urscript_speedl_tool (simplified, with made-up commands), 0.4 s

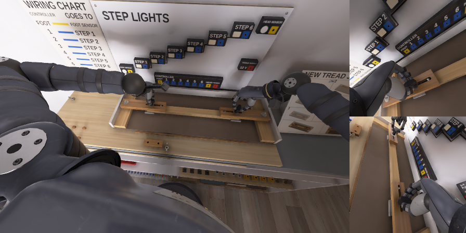R 306 486 380, 0 100 -1, -77 1 64, 13, tips 15 31 124, 24 59 125, 6 60 126, -10 40 63, -21 39 57. L -122 486 427, -1 100 0, 0 0 -100, 13, tips 16 -31 124, 25 -59 126, 6 -60 125, -9 -41 58, -21 -41 53. Base. Head 26 56. Camera 1469, 0 83 56, 100 0 0

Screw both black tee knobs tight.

right: speedl(in_tool([0.001, 0.001, 0.001, 0.01, 0.00, 1.39]), a=5)
right: rq_move(255)
right: set_thumb([0.000, 0.000, 0.000])
right: set_index([0.000, 0.000, 0.000])
right: set_middle([0.000, 0.000, 0.000])
right: set_ring([0.000, 0.000, -0.010])
right: set_little([0.001, 0.003, -0.006])
left: speedl(in_tool([0.001, 0.001, 0.001, 0.00, -0.01, 1.41]), a=5)
left: rq_move(255)
left: set_thumb([0.000, -0.003, 0.000])
left: set_index([0.000, 0.000, 0.000])
left: set_middle([0.000, 0.000, 0.000])
left: set_ring([-0.001, -0.002, -0.002])
left: set_little([-0.001, -0.003, -0.003])
set_base([0.000, 0.000, 0.000])
set_head([0.00, 0.00])
